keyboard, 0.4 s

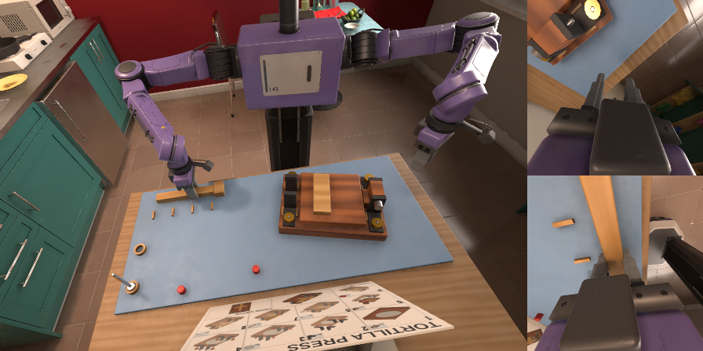R -301 681 530, 1 100 0, -12 0 99, 29. L 383 541 482, 0 100 0, 76 0 64, 38. Base. Camera 709, -7 76 65, 100 9 0

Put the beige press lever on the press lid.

R> d22 r60 s4 e24 x29
